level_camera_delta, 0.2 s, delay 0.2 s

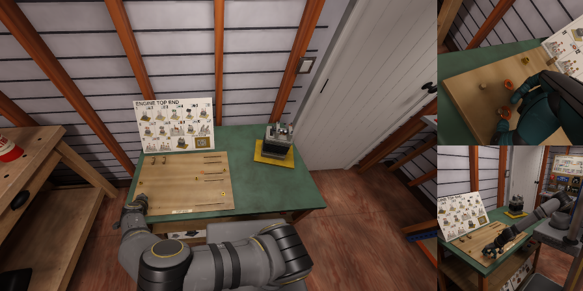R -337 739 261, 0 100 0, -34 0 94, 16, tips 14 19 90, 14 60 92, 5 37 62. Base. Camera 745, 0 76 65, 100 0 0

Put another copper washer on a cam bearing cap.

R500501500500500500491t501505500i501491500m500500500 B500500500
